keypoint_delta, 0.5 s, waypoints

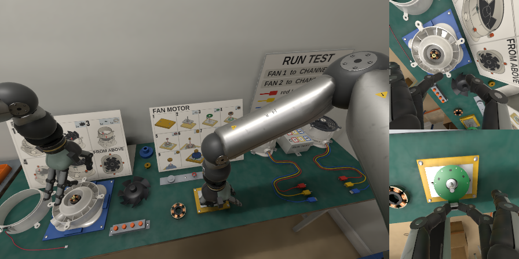R 77 594 249, 8 100 1, 98 -8 18, 9, tips 0 -14 144, 23 78 145, 0 13 146, -23 86 142. L -398 495 307, 0 100 0, 34 0 94, 43, tips 0 32 145, 23 -101 130, 0 -29 147, -23 -101 130. Base. Camera 655, 0 68 74, 100 0 0

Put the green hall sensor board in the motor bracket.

R499503499508500502491501499t500527484i500500500m500459472r500500500 L500500500498500496501500504t500500500i500499498m500499500r500499498 B500500500
